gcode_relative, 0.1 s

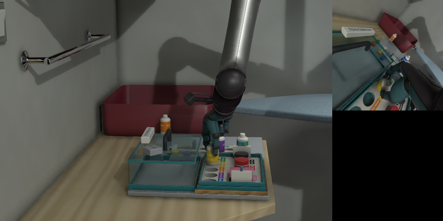R 468 160 81, 0 -3 -100, 62 -78 2, 31, tips 15 21 125, 24 67 125, 6 67 126, -10 43 56, -22 42 51. Base. Camera -86 1557 541, 44 -87 -23, -90 -44 -2

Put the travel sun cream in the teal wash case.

G91 G1 X-0.4 Y-1.5 Z11.5 A0.0 B0.1 C-0.5 S60.8
M100 (thumb) 0.0 -5.0 0.0
M100 (index) 0.0 6.5 0.1
M100 (middle) 0.0 7.2 0.0
M100 (ring) 0.0 -0.6 2.1
M100 (little) -0.2 -0.5 1.6
